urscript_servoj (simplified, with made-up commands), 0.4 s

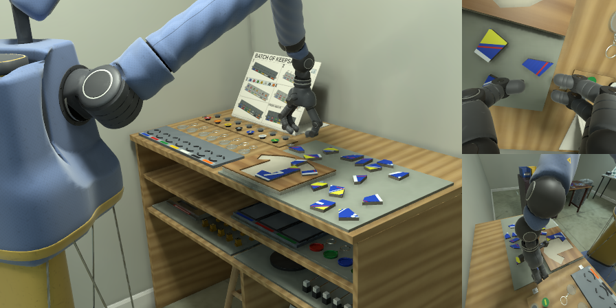R joints -44 140 14 97 -40 30 68, 783 -512 928, 2 7 -100, 35 93 7, 43, tips 0 -34 159, 15 32 160, -15 32 160. Torso joints 630. Base. Camera -1140 -1144 1579, 85 40 -33, 41 -91 -7
servoj([-0.7614, 2.4503, 0.2371, 1.6935, -0.6960, 0.5317, 1.1950])
rq_move(183)
set_thumb([0.000, -0.034, 0.159])
set_index([0.015, 0.032, 0.160])
set_middle([-0.015, 0.032, 0.160])
set_torso([0.630])
set_base([0.000, 0.000, 0.0000])

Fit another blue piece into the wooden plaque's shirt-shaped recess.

servoj([-0.7633, 2.5076, 0.1953, 1.6881, -0.6682, 0.5828, 0.5278])
rq_move(182)
set_base([0.000, 0.000, 0.0001])
